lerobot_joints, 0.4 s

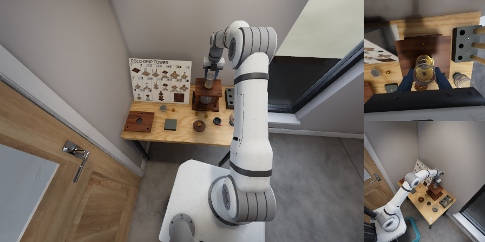R joints -16 50 72 0 59 5, 699 185 244, 0 0 -100, 19 -98 0, 49. Torso joints 548. Camera -11 169 844, 50 14 -86, 27 -96 0
{"j1.pos": -16.2, "j2.pos": 49.8, "j3.pos": 71.6, "j4.pos": -0.1, "j5.pos": 58.7, "j6.pos": 5.1, "grip.pos": 44, "t1.pos": 548.5}

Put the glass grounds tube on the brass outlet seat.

{"j1.pos": -16.2, "j2.pos": 50.4, "j3.pos": 71.8, "j4.pos": -0.1, "j5.pos": 57.9, "j6.pos": 5.2, "grip.pos": 41, "t1.pos": 548.5}
